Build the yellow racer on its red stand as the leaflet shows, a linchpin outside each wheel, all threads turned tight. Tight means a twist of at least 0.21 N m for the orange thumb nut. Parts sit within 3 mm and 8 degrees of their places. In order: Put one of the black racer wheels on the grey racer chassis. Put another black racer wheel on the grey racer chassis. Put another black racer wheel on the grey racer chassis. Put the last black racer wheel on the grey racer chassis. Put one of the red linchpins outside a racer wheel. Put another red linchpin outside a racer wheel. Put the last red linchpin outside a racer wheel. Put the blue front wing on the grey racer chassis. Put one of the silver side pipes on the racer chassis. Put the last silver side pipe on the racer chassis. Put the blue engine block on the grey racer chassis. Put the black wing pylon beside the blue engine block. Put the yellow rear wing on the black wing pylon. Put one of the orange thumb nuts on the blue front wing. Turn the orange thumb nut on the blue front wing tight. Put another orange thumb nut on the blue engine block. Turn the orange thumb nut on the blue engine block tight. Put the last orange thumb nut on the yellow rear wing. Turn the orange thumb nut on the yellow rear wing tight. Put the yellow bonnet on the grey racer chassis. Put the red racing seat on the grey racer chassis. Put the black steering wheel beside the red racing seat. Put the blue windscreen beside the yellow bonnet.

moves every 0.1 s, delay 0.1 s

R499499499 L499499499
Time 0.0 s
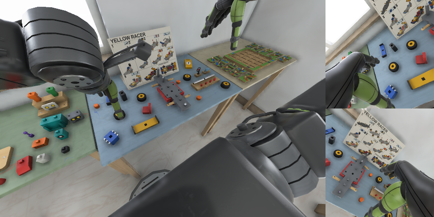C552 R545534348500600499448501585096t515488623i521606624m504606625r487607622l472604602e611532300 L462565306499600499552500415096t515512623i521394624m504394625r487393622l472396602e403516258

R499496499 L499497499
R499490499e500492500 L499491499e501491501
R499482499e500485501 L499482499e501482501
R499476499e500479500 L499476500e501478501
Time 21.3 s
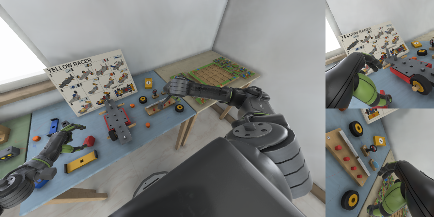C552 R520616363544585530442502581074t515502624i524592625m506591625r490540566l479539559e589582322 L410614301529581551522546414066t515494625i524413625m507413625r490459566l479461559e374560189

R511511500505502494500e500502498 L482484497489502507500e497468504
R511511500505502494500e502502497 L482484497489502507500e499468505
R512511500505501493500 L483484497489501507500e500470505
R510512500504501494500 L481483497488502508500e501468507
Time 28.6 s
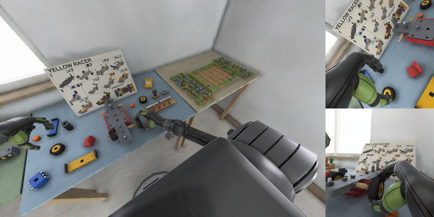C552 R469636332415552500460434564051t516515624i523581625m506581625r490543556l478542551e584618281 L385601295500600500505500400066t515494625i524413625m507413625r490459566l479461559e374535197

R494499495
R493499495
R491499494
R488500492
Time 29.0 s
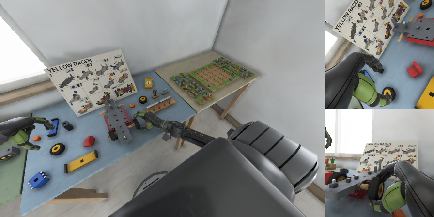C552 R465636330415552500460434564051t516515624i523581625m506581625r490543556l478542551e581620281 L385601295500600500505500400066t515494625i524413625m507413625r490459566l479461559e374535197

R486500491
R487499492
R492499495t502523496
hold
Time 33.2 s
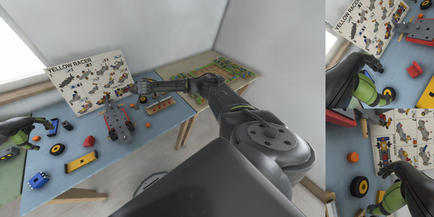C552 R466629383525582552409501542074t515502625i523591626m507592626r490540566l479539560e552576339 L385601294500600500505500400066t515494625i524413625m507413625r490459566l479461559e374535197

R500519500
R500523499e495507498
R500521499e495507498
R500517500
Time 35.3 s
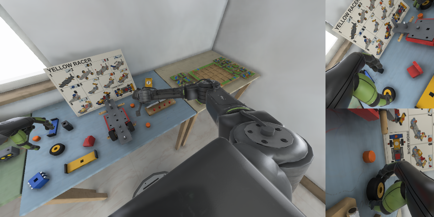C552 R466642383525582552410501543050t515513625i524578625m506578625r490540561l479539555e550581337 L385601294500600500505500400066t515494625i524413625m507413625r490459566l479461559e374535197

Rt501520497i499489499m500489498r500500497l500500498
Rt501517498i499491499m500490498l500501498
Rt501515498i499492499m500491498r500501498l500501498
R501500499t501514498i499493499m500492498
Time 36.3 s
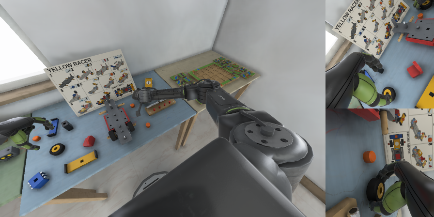C552 R466642382525583550410501543051t515512624i523578625m507578625r490542556l478541551e550581337 L385601294500600500505500400066t515494625i524413625m507413625r490459566l479461559e374535197

R494473499486509507500
R489477498474517513500t502523497i499489499
R486482497467521516500
R485485497465521517500
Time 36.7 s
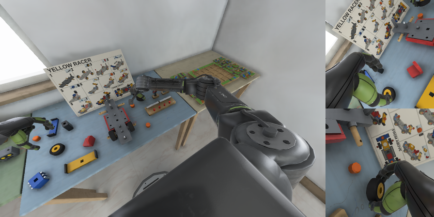C552 R461633380516598514421505562051t516512624i524578626m507578625r490543556l478541551e547578339 L385601294500600500505500400066t515494625i524413625m507413625r490459566l479461559e374535197

R486489497466521517500t501522497m499489498
R488492497469519515500
R489493496470519515500t501520497i499490498
R488493496468520516500m500490497
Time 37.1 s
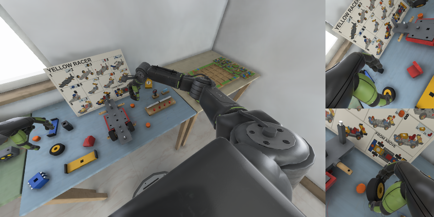C552 R454630376489592464440523577051t516512624i524578626m506577626r490543556l478541551e542579338 L385601294500600500505500400066t515494625i524413625m507413625r490459566l479461559e374535197

R488496495465521517500i499491499
R488498494465522518500e493513495
R490505494471519515500
R494512496480513510500t501522497i499490499
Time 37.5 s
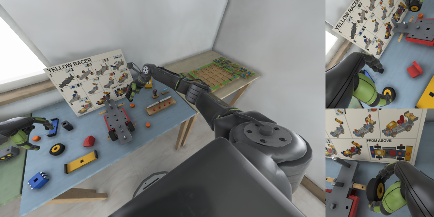C552 R447629373452558434456549575051t516512624i523578626m506578625r490543556l478541551e539585335 L385601294500600500505500400066t515494625i524413625m507413625r490459566l479461559e374535196

R497513497489507506500
hold
hold
Rt501520497i499490498
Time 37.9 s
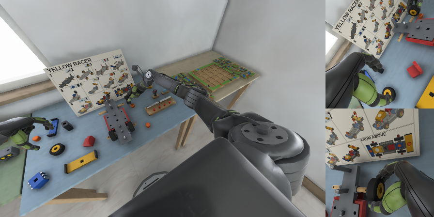C552 R446632372445549432458554573051t516512624i523578626m506578625r490543556l478541551e538589334 L385601294500600500505500400066t515494625i524413625m507413625r490459566l479461559e374535197

R501499500500500500500
hold
R501499499t501522497
R501501498500499500500t501523497i499489499m500489498
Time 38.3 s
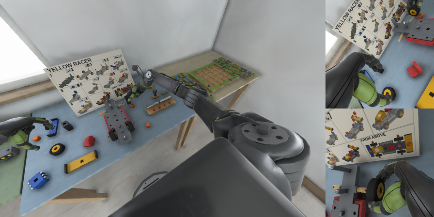C552 R445632372445549432458554573051t516512624i523578625m506578625r490543556l478541551e538588334 L385601294500600500505500400066t515494625i524413625m507413625r490459566l479461559e374535197

R500504497
R499506496499498501500
R499507495t501522497
R498506495500499501500t501521497i499489498
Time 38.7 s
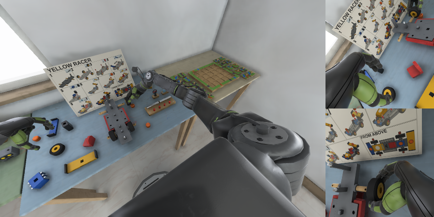C552 R445635370447548430456555571051t515512624i523578626m506578626r490543556l478541551e536590333 L385601294500600500505500400066t515494625i524413625m507413625r490459566l479461559e374535197

R496502495500499501500
R495499495t500520497i499490498m500490497
R494498495t500519497
R494499495
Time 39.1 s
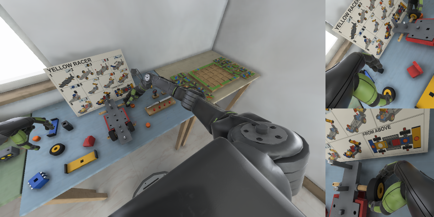C552 R442636368447547430455554571051t515512624i523578625m506578625r490543556l478541551e534590332 L385601294500600500505500400066t515494625i524413625m507413625r490459566l479461559e374535197

R494499495t501521497
R492499494t502523497i499490499m500489498
R490499492t502524496m500489497
R487499490i499489498
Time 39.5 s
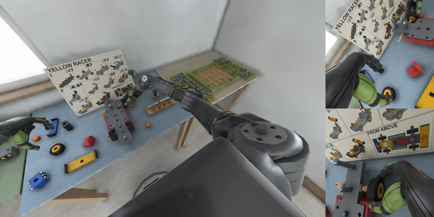C552 R439636366447547430455554571051t515512624i523578625m506578625r490543556l478541551e532591332 L385601294500600500505500400066t515494625i524413625m507413625r490459566l479461559e374535197

R486499489
R490499492t502522497
R496499496
hold
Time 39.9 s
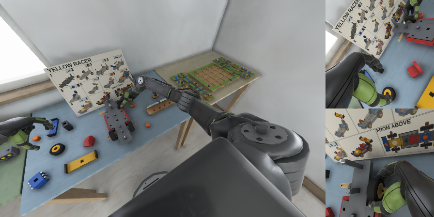C552 R434636363447547430455554571051t515512624i523578625m506577625r490543556l478541551e530591331 L385601294500600500505500400066t515494625i524413625m507413625r490459566l479461559e374535197

hold
Rt500511499i500495500m500495499
Rt499500500i500499500m500499500
Rt500498500i500502500m500502500
Rt500496500i500504500m500504500
Rt500494500i500508500m500509500r500499502l500499501
Rt500496500i500507500r500497503l500499504
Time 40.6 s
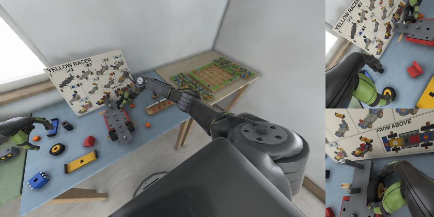C552 R434636363447547430455554571061t515507624i524583625m506583625r490542556l478541551e530591331 L385601294500600500505500400066t515494625i524413625m507413625r490459566l479461559e374535197

Rt500499500r500498506l500499503
Rt500501500m500501500r500499504l501499505
Rl501499504
Rt500501500r500500502l501499504
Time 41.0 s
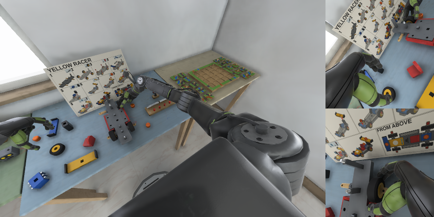C552 R434636363447547430455554571066t515506624i524587625m506587625r490540562l479539557e530591331 L385601294500600500505500400066t515494625i524413625m507413625r490459566l479461559e374535197

Rr500500502l500500502
Rr500500502
Rr500500502l500500501
R506496503r500500502 L498504500500500504500t500501500i500499500m500499500
R515491508 L491513500499500511500e498506506
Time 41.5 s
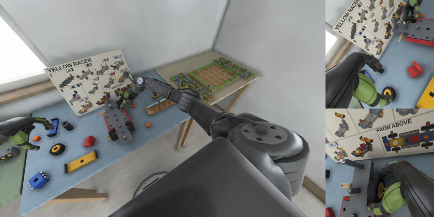C552 R435636363447547430455554571066t515506624i524587625m506587625r490540565l479539560e530591331 L385602294498600500505500400066t515494625i524413625m507413625r490459566l479461559e374535197

R524484509504497500500 L485524499498500519500t500502500i500498500m500497500e496515508
R533477507510491499500 L479532499498499526500i500498500e496519514
R539471502517484498500 L476536500498499529500t500503500i500497500m500497500e496520518
R543466495524479497500 L477537500498500528500
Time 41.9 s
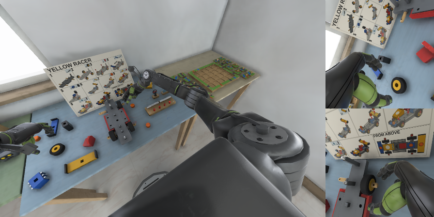C552 R448627367457559431446544572066t515506624i524587625m506587625r490540566l479539560e543587334 L374615294464593497506499400071t515496625i524410625m507410625r490459566l479461559e373543202

R545463491529475497500 L482533500499500522500
R547464489531473496500e544477505 L490527499500500513500
R547464487531473496500 L496518499500500506500
R547464486531472496500
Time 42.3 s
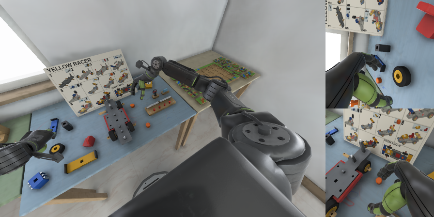C552 R469612364484588455422516560066t515506624i524587625m506587625r490540566l479539560e563578336 L367627294444583496506500400073t515497625i524409625m507409625r490459566l479461559e372549208

R546467487530473496500
R544470488528474497500
R536480490523478497500
R525495493516485498500
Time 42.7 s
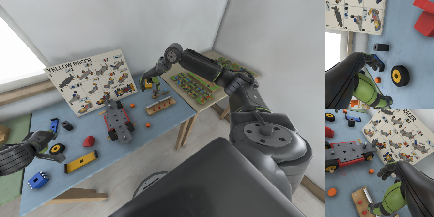C552 R488600361499600492405501530066t515506624i524587625m506587625r490540566l479539560e580570332 L367627295444583496506500400073t515497625i524409625m507409625r490459566l479461559e372550209

R513503496509492499500
hold
R501500499
hold
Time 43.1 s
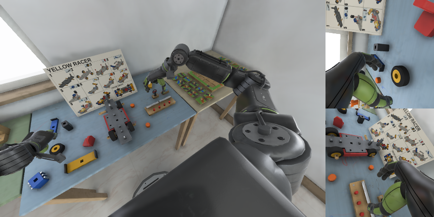C552 R492601360500600500403500523066t515506624i524587625m506587625r490540566l479539560e584569330 L367627295444583496506500400073t515497625i524409625m507409625r490459566l479461559e372550209

hold
L502509502
L503519505500501500500
L503524504
L502523502e501509512
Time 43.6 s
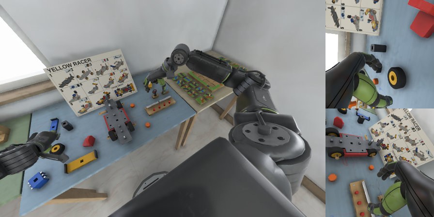C552 R492601360500600500403500523066t515506624i524587625m506587625r490540566l479539560e584569330 L368633296444583496506499400073t515497625i524409625m507409625r490459566l479461559e372553213

Re500499500 L501519500
L500514500
L500508499
hold
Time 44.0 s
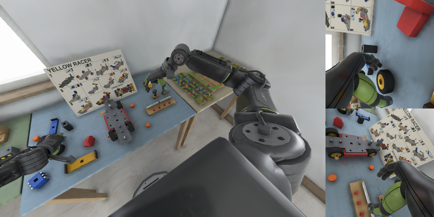C552 R492601360500600500403500523066t515506624i524587625m506587625r490540566l479539560e584569330 L368642297444583496506499400073t515497625i524409625m507409625r490459566l479461559e372556216

hold
Lt500496500i500507500m500506500
Lt500490500i500513500m500512500
Lt500490500i500512500m500512500
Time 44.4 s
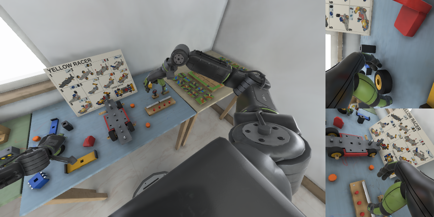C552 R492601360500600500403500523066t515506624i524587625m506587625r490540566l479539560e584569330 L368642297444583497506500400063t515493625i523415625m507415625r490459566l479461559e372556216

Lt500490500i501505500m500505500
Lt500502500i501500500
Lt501488499i500506500m499507499r500500499l500500499
Lt502473495i499514498m499514496r500500497l501500497
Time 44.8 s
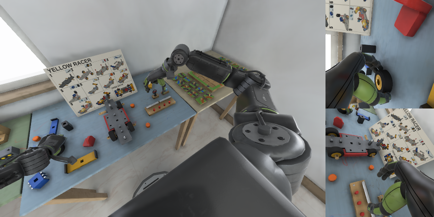C552 R492601360500600500403500523066t515506624i524587625m506587625r490540566l479539560e584569330 L368642297444583497506500400054t515489625i523420625m506420625r490459566l479461559e372556216

Lt503462490i499519496m499519494
Lt502465491i499518497m500518495r500500497l501499497
Li499519497m500520495r500500497
Lt501469492i499517497m500518495l500500498
